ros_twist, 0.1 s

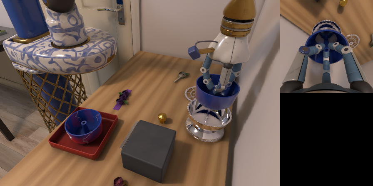R 659 -96 967, -1 0 -100, -18 98 0, 9, tips 0 -12 146, 12 6 147, -11 6 146. Base. Camera 643 -525 1256, -35 70 -62, 90 43 -3

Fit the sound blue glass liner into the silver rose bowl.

twist: {linear: {x: 0.000, y: 0.000, z: -0.101}, angular: {x: 0.00, y: 0.00, z: 0.00}}
gripper: {position: 0.000}
thumb: {thumb_x: 0.010, thumb_y: 0.003, thumb_z: -0.001}
index: {index_x: 0.000, index_y: 0.000, index_z: 0.000}
middle: {middle_x: 0.002, middle_y: 0.014, middle_z: 0.000}
cmd_vel: {linear: {x: 0.000, y: 0.000}, angular: {z: 0.00}}
